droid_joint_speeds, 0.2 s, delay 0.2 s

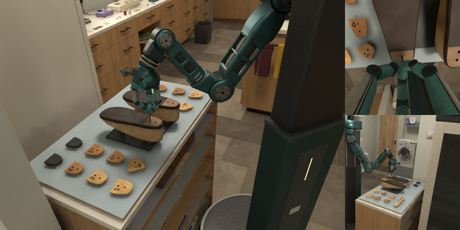R joints -75 24 118 14 -104 167, 163 418 163, 0 0 -100, 10 -99 0, 0, tips 0 -7 152, 6 3 153, -6 3 152. Torso joints 747. Base. Camera -594 615 664, 77 -29 -57, -38 -92 -5

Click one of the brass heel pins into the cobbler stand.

[0.00, -0.05, -0.04, -0.01, 0.08, -0.02, 1.00, 0.000, 0.000, 0.000, 0.000, 0.000, 0.000, 0.000, 0.000, 0.000, 0.000, 0.000, 0.000, 0.00]
